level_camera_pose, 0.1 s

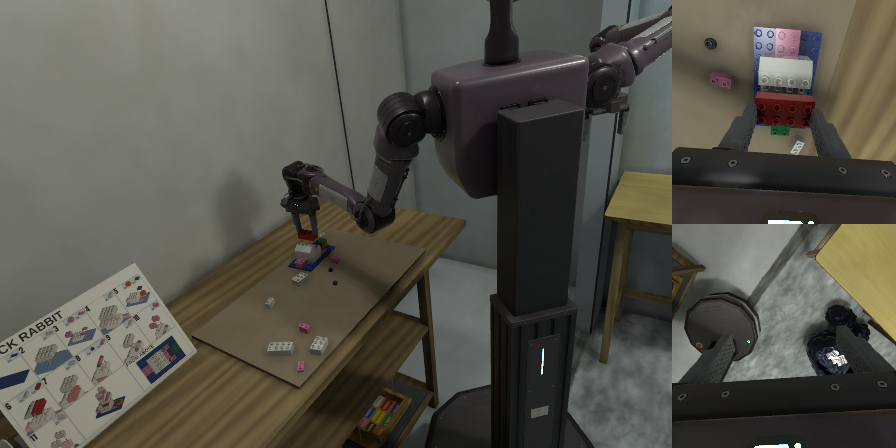R 766 565 1458, 0 100 0, 99 0 15, 110. L -216 742 1424, 0 100 0, -85 0 52, 57. Base. Camera 864, -7 46 89, 99 15 0
R691641615500600500599500515110 L446685606500600500415500552057 B500500500

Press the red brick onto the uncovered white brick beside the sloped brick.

L446686606500600500415500552046
